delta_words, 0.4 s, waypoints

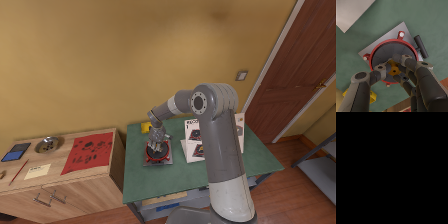R -62 758 512, 0 100 0, -51 0 -86, 17, tips 0 -14 174, 30 9 175, 0 27 179, -30 14 177. Base. Camera 851, 0 66 75, 100 0 0

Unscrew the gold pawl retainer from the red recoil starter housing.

R left 4 away 7 ccw 34 close 15t500511495i500499500m500480494r500496499 B500500500
